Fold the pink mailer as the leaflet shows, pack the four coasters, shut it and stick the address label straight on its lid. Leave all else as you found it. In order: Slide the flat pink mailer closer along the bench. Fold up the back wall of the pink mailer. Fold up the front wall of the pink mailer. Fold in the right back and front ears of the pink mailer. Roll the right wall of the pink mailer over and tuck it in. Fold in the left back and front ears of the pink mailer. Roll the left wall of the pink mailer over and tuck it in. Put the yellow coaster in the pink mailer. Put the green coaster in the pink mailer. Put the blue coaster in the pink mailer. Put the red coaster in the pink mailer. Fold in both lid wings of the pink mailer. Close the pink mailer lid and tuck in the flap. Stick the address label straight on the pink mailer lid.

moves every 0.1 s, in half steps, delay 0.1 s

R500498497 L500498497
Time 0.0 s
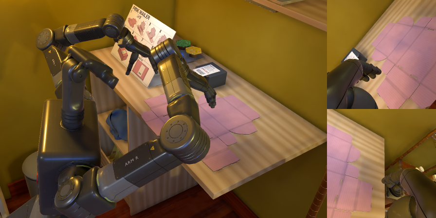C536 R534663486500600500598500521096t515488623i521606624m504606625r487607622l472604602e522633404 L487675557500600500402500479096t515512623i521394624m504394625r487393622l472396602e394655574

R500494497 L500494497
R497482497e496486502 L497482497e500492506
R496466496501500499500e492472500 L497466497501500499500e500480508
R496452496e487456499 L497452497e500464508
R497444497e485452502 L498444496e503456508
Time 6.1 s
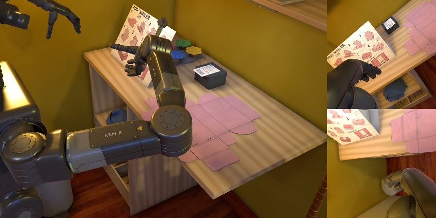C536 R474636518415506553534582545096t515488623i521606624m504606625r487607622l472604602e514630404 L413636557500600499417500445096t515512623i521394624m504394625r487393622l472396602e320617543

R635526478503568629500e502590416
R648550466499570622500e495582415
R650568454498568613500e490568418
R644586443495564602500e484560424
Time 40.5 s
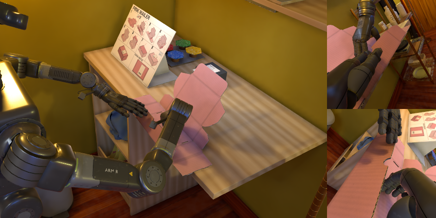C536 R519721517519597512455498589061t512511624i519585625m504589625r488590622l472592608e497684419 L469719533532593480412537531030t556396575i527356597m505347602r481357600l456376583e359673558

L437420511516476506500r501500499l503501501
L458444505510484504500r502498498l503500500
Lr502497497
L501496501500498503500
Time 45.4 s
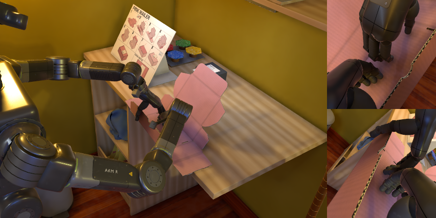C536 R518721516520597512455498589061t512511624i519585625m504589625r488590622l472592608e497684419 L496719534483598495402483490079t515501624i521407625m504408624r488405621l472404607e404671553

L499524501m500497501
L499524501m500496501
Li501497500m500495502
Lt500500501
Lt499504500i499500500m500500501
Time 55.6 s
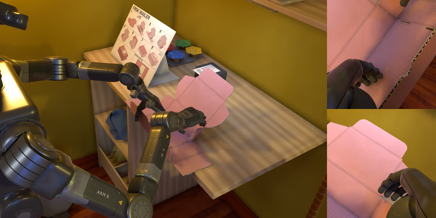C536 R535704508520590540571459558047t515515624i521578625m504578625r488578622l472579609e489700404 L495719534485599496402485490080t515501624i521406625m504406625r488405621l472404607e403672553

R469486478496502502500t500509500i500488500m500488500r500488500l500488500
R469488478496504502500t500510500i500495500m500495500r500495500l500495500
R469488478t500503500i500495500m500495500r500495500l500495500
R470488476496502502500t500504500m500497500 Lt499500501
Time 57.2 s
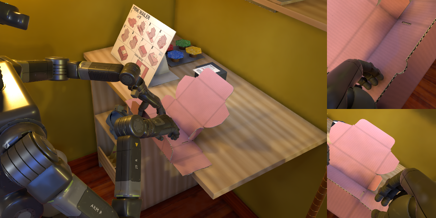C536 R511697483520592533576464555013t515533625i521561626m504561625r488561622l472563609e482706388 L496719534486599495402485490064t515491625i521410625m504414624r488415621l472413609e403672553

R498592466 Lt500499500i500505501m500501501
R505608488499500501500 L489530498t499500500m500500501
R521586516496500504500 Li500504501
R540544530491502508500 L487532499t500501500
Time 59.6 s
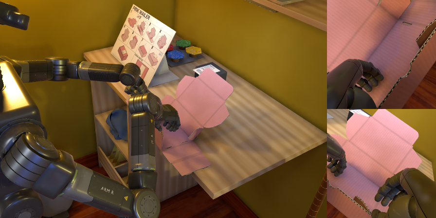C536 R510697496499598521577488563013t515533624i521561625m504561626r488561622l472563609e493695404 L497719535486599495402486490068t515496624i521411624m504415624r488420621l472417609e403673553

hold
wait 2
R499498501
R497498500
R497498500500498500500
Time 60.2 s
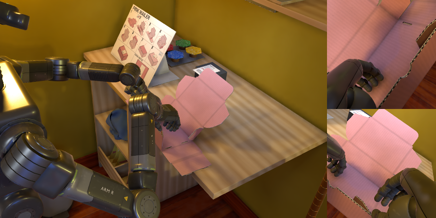C536 R510697496498598521577488563013t515533624i521561626m504561626r488561622l472563609e493695404 L497719535486599495402486490068t515496624i521411624m504415624r488420621l472417609e403673553

hold
hold
R504500496501502501500t500499501i500501500l500501500
R505508470514506505500t500493501i500506500m500506500r500506500l500506500
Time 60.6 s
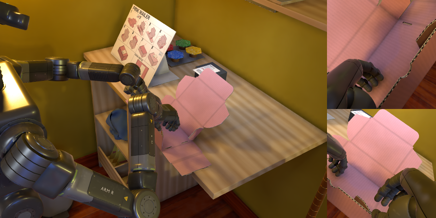C536 R510696496498598521576488563013t515533624i521561626m504561626r488561622l472563609e493695404 L497719535486599495402486490068t515496624i521411624m504415624r488420621l472417609e403673553

R507514442529508507500t500488500i500512500m500512500r500510500l500510500
R507522420539512510500t500484500i500516500m500515500r500512500l500513500
R506520415542512510500t500483500i500517500m500516500r500515500l500516500
R508524419542512510500t500487500i500512500m500512500r500513500l501511500
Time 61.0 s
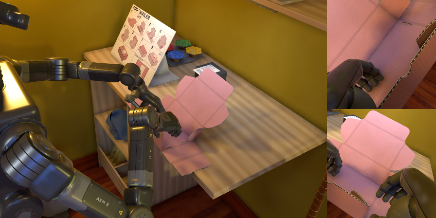C536 R510698488496593535580482557035t515522625i521572626m504572626r488571622l472573610e489701390 L497719535486599495402486490068t515496624i521411624m504415624r488420621l472417609e403673553

R511524424540512509500r500510500
R515526433539512513500l500504499
R518526441539512516500
R520528451538512520500l500502500
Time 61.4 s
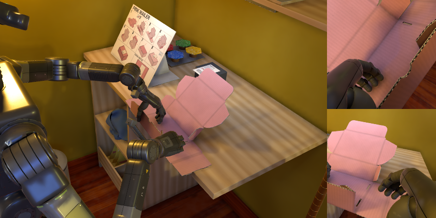C536 R512702474493580559586474545060t515509625i521584626m504584626r488585622l473585609e476707367 L497719535486599495402486490068t515496624i521411624m504415624r488420621l472417609e403673553

R522528458537510522500
R523528462537510522500
R525528466537510522500
R526530467535512523500
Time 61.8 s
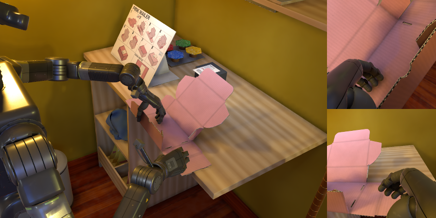C536 R516707466488562578592476533060t515509625i521584626m504584626r488585622l473587609e464707354 L497719534486599495402486490068t515496624i521411624m504415624r488420621l472417609e403673553

R526532467535510523500
R524534470535510523500
R523538475534510522500
R522548482529510518500
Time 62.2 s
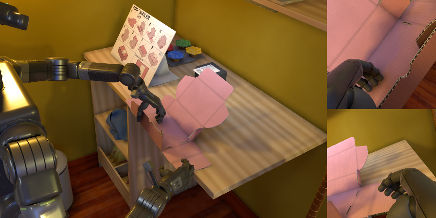C536 R520712460486540590596484522060t515509625i521584626m504584626r488585622l473587609e460704347 L497719534486599495402486490068t515496624i521411625m504415624r488420621l472417609e403673553

R520564486522506514500
R515582495512504508500
R510588504
R497564521
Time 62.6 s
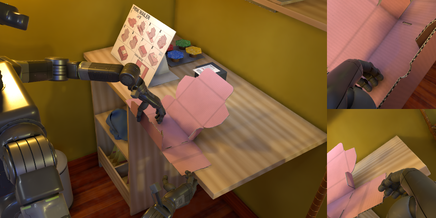C536 R524722456487524596598491515060t515509625i521584626m504584626r488585622l473587609e467697342 L497719534486599495402486490068t515495624i521411625m504415624r488420621l472417609e403673553

R487530536
R480506544
R478498542
R487476526499500499500
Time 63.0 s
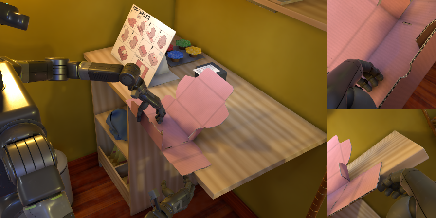C536 R522731461488524596599491515060t515509625i521584626m504584626r488585622l473587609e467701348 L497719534486599495402486490068t515496624i521411624m504415624r488420621l472417609e403673553

R496454510500498494500
R504450501498494482500
R506462502497490468500
R506472502496488462500i499500499
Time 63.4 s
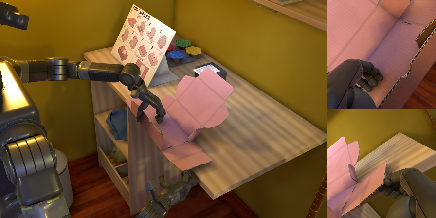C536 R520724464487526596597484517060t515509625i521584626m504584626r488585622l473587609e465703348 L497719534486599495402486490068t515495624i521411625m504415624r488420621l472417609e403673553

R506476502496486459500
R506476502496486459500
R506476505495486458500
R507478507495486458500i501501500
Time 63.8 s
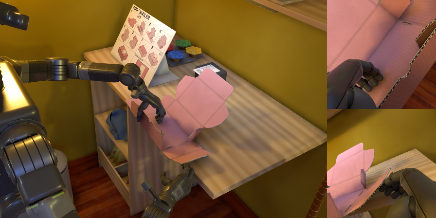C536 R521720464487531594590463525060t515509625i520583625m504584626r488585622l473587609e474696346 L497719534486599495402486490068t515496624i521411624m504415624r488420621l472417609e403673553

R508480509496486459500
R510484509496486459500i501501500
R509484511496486459500
R511484512495486458500
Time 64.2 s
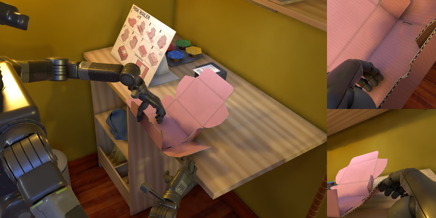C536 R522716465488537592574441533060t515509625i521584625m504584626r488585622l473587609e481690347 L497719534486599495402486490068t515496624i521411624m504415624r488420621l472417609e403673553

R509484511495488461500i501502501
R506490508497492473500
hold
hold
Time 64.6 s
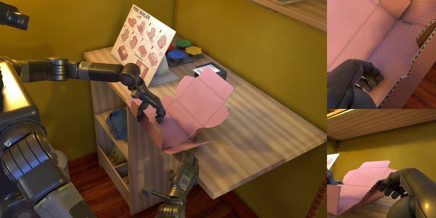C536 R524714467491542590554426540061t515509625i521585626m504584626r488585622l473587609e486687349 L497719534486599495402486490067t515496624i521411624m504415624r488420621l472417609e403673553

hold
hold
Ri500500499
R499498504
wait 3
R503494508498494485500
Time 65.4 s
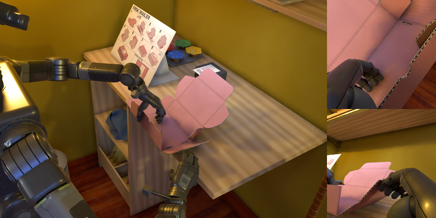C536 R524714467491542590554426540061t515509625i521584625m504584626r488585622l473587609e486687349 L497719534486599495402486490067t515496624i521411624m504415624r488420621l472417609e403673553

R506488511497490470500
R511484512496486459500
R509484511493486459500
R508478518488482465500i500501501
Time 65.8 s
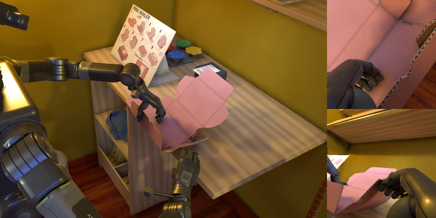C536 R525712468493545589537418544060t515509625i521584625m504584626r488585622l473587609e489685351 L497719534486599495402486490067t515496624i521411624m504415624r488420621l472417609e403673553

R504472525483476471500
R505468531477472477500
R505468534473472482500
R505466534472472483500
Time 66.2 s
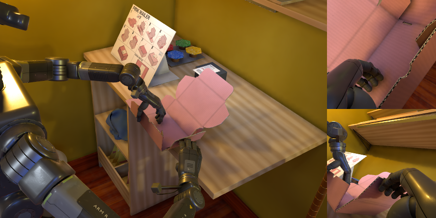C536 R526707472489556582513419557060t515509625i521584626m504584626r488585622l473587609e497677354 L497719534486599495402486490067t515496624i521411624m504415624r488420621l472417609e403673553

R503464535471472482500
R502466540471470482500
R502470542471470482500
R501478547472472483500i500501499
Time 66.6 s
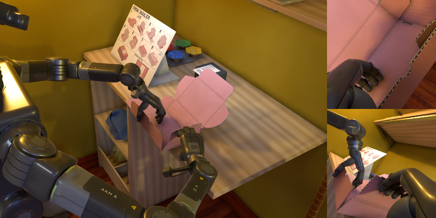C536 R526702478482572568492431572060t515509625i521584626m504584626r488585622l473587609e506664362 L497719534486599495402486490067t515496624i521411624m504415624r488420621l472417609e403673553

R501480549471472482500
R500482551471472482500
R501482547472476483500m500501500
R499490528484496491500
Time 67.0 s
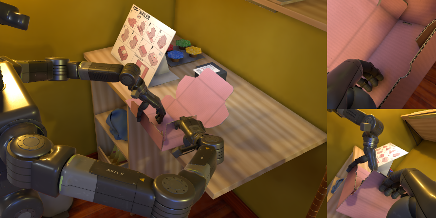C536 R526699486481585550471447579060t515509625i521585625m504583626r488585622l473587609e513653375 L497719534486599495402486490067t515496624i521411624m504415624r488420621l472417609e403673553

R496498507494520500500
R495506490503536505500
R496506486506542505500
R495506488507542507500
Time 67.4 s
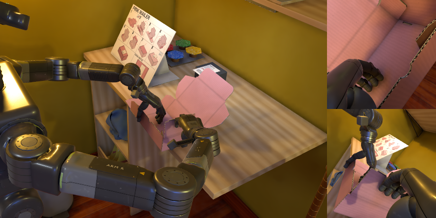C536 R526699487487587548481450584061t515509625i521584625m504584625r488585622l473587609e514648376 L497719534486599495402486490067t516496624i521411624m504415624r488420621l472417609e403673553

R494506489507544507500i500500501
R494506489506544508500
R494504489506544508500
R494504492503542508500
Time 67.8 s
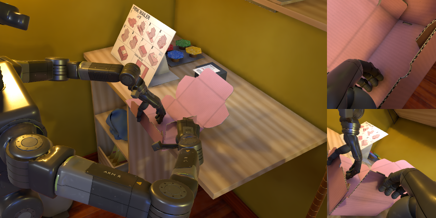C536 R526700484497584554508446584061t515509625i521584626m504584625r488585622l473587609e512648367 L497719534486599495402486490068t515496624i521411624m504415624r488420621l472417609e403673553

R493504493502540510500
R491504495499540513500
R490504496495540514500
R489502498493540517500
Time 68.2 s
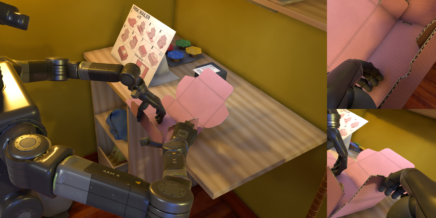C536 R524700482506583555534446577061t515509625i521584626m504584625r488585622l473587609e511646365 L497719534486599495402486490068t515496624i521411624m504415624r488420621l472417609e403673553

R490502499493538517500i500501499
R490504496493538517500e507478528
R490504496493538517500i500502499e509476532
R489502498493540517500e509482535
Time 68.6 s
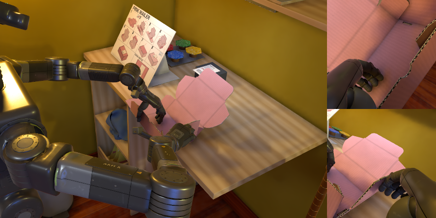C536 R523701481509587549558455568061t515509625i521584625m504584625r488585622l473587609e512641368 L497719534486599495402486490068t515496624i521411624m504415624r488420621l472417609e403673553

R490506496491538519500e509490529
R502510486493528520500e502492513
R517522472493518523500i501500501
R530530457493510523500i501499501
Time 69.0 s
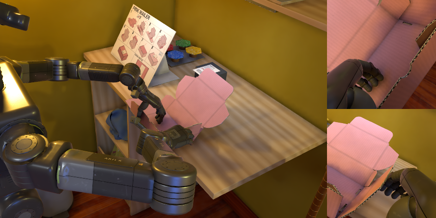C536 R521703479508590543577467555062t515509625i521586625m504584625r488585622l473587609e514638374 L497719534486599495402486490068t516496624i521411625m504415624r488420621l472417609e403673553

R533534454493506523500
R524522467497502516500i500499500
hold
hold
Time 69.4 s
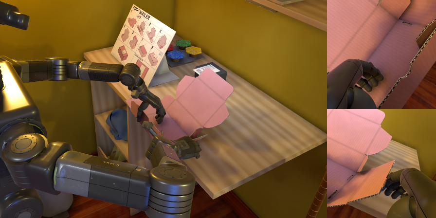C536 R526708471498592540582478553061t515509625i522585626m504585625r488585622l473587609e512638368 L497719534486599495402486490067t515496624i521411624m504415624r488420621l472417609e403672553

R500500503
hold
hold
R500500503
hold
R500502503
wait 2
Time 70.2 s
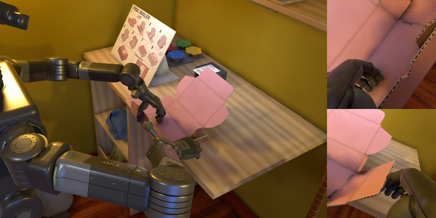C536 R526708471498592540582478553061t515509625i521584626m504585625r488585622l473587609e512638367 L497719534486599495402486490068t516496624i521411624m504415624r488420621l472417609e403672553

hold
Rt500497500i500503500m500503500r500503500l500503499 L474512493i500503501
Rt500491500i500509500m500509500r500509500l500507498 L461490487499502513500t499503501i500498502m500495502r500494501l500495499
R499498501t500486500i500514500m500514500r500514500l500510497 L457456486t499511500i500491501m500488501r500484501l500486497
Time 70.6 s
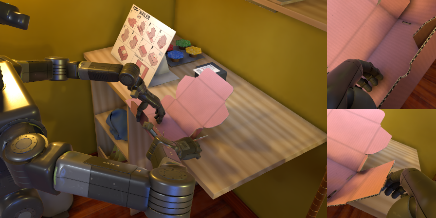C536 R527709471498592540582478553064t515507625i521586626m504586626r488587622l473589609e512638367 L495719534485599495402485490069t516495624i521410625m504413625r488420622l472417609e402672553

Rt500484499i499513500m500517500r500516500l500511495 L464420492t500516499i500488500m500484500r500479500l500483495
R496496499500500500500t500488498i499509499m500513499r500510500l499510495 L477390501m500485499r500484499l500485494
Ri500507498r500507499l499507496 L484390512499500501500i500493498r500489499
R499498499 L490414529490494496500m500496500
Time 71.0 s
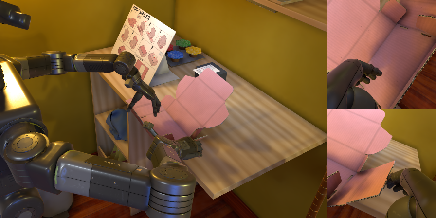C536 R526708472498592540582479553096t515490623i521602625m504605625r487604622l472600604e512638367 L489705533482598495402481490096t515511623i521398625m504396625r488398622l472398604e400668556

Rm500501500 L495446544481488491500
Ri500501500 L498476557472482486500t500501500
L498494562472482483500
L498506568471480482500
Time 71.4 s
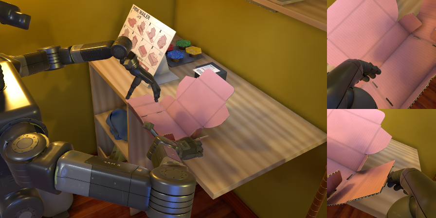C536 R527708471498592540582479553096t515488623i521607624m504607625r487607621l472601604e512638367 L489695541489598482402486485096t515512623i521394624m504393625r488394622l472396602e396664559

L501510571471478482500
L501514571471478482500
L501516574471478482500e469516502
L501516574471480482500
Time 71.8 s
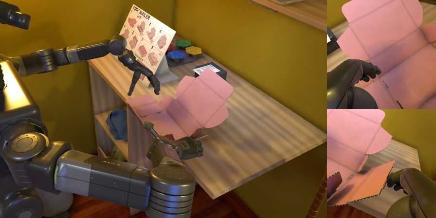C536 R527708472498592540582479553096t515488623i521606624m504607625r487607621l472601604e512638367 L490697553503593463404493474096t515513623i521394624m504394625r488394622l472396602e389668560

L501514574471480482500
L501516571471478482500
L501516568472478480500
L501516568472478480500
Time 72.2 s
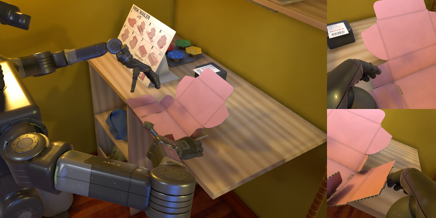C536 R527708472498592540582479553096t515488623i521606624m504607625r487607621l472601604e512638367 L491700567520582447408498462096t515512623i521394624m504394625r488394622l472396602e385671559

L501516565473480482500
L501510544481486488500
hold
hold
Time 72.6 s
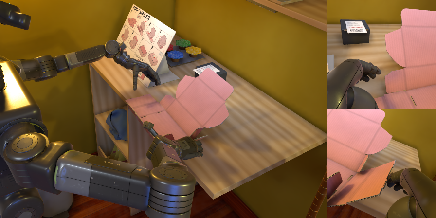C536 R526708472498592540582479553096t515488623i521606624m504607625r487607621l472601604e512638367 L492703577534571438412500452096t515512623i521394624m504394625r488394622l472396602e386675557

hold
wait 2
L497498500
R497498497 L496496499
R497496495 L494494498
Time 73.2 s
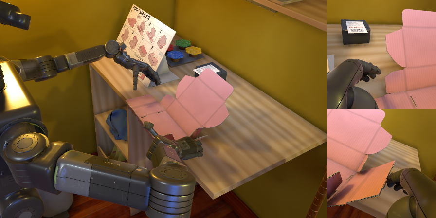C536 R526708472498592540582479553096t515488623i521606624m504607625r487607621l472601604e512638367 L492702577534571438412500452096t515512623i521394624m504394625r488394622l472396602e386675557

hold
hold
R499498499
hold
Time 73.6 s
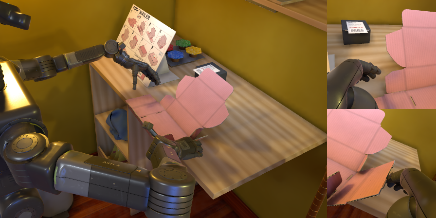C536 R526708471498592540582479553096t515488623i521606624m504607625r487607621l472602604e512638366 L492702577534571438412500452096t515512623i521394624m504394625r488394622l472396602e386675557

hold
L503502500
L530524505502500494500
L562548512505502488500
L581564505508502485500
L579560493509500484500
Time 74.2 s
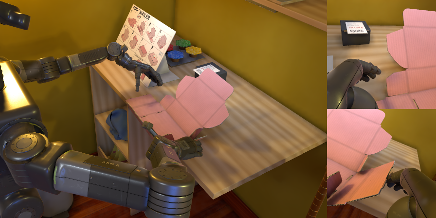C536 R526708471498592540582479553096t515488623i521606624m504607625r487607621l472602604e512638366 L499708578537570439412505453096t515513623i521394624m504394625r488394622l472396602e397677553

L561544471509500487500
L541526454508500488500
L528514442505500491500
L521510441505498491500
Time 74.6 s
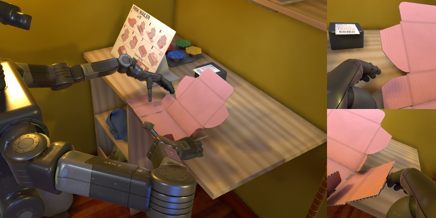C536 R527708471498592540582479553096t515488623i521606624m504607625r487607621l472602604e512638366 L510715574541570442412513454096t515512623i521394624m504394625r488394622l472396602e404680549

L511508448504498493500
L501508460502500494500e476518497
L496504478
hold
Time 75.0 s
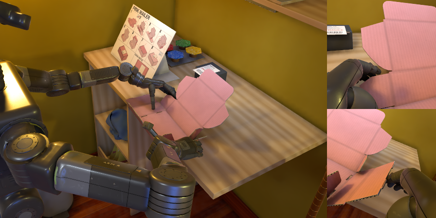C536 R526708471498592540582479553096t515488623i521606624m504607625r487607621l472602604e512638366 L513718565545569444413518453096t515512623i521394624m504394625r488394622l472396602e400686547

hold
hold
L499500499
L499504499
L499508499
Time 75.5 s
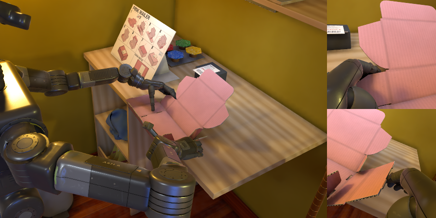C536 R526708471498592540582479553096t515488623i521606624m504607625r487607621l472602603e512638366 L512718564545569444413519454096t515512623i521394624m504394625r488394622l472396602e399686547

L497510500
L497512497
L497510497t498499500
Lt496499500
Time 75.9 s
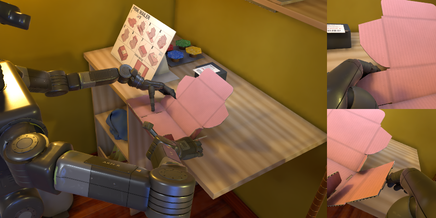C536 R526708471498592540582479553096t515488623i521606624m504607625r487607621l472603603e512638366 L512719564545569443413519454096t518513623i521394624m504394625r488394622l472396602e400686546

Lt495499500i500501501
hold
Lt494499500i500504502m500504500
Li500502500m500517501
